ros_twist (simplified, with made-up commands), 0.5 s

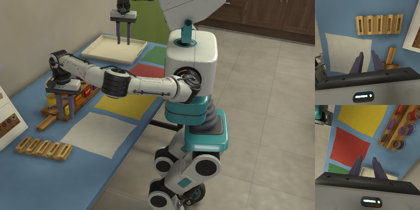R 398 -315 218, 0 0 -100, 100 1 0, 40. L 533 251 115, 0 0 -100, 100 0 0, 32. Base. Camera 68 1390 961, 6 -83 -55, -99 -11 4

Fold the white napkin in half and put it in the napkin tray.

right_twist: {linear: {x: -0.001, y: -0.002, z: 0.000}, angular: {x: 0.00, y: 0.00, z: 0.00}}
right_gripper: {position: 0.040}
left_twist: {linear: {x: 0.000, y: -0.003, z: 0.001}, angular: {x: 0.00, y: 0.00, z: 0.00}}
left_gripper: {position: 0.032}
cmd_vel: {linear: {x: 0.000, y: 0.000}, angular: {z: 0.034}}
